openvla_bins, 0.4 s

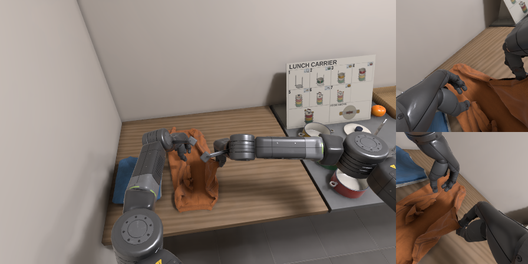R 82 111 838, 2 70 72, -29 -68 67, 0, tips 14 39 125, 22 48 125, 7 48 126, -10 43 56, -22 42 51. L -48 87 888, 23 69 68, -16 72 -68, 22, tips 15 -27 125, 24 -65 126, 6 -65 125, -9 -40 66, -21 -39 60. Base. Camera 764, -4 -72 -69

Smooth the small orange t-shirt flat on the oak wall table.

137 122 123 121 113 139 0 128 128 128 128 128 128 128 128 128 128 128 128 128 128 128 132 136 119 127 116 124 31 128 126 128 128 129 128 128 129 128 127 129 128 128 127 128 128 128 128
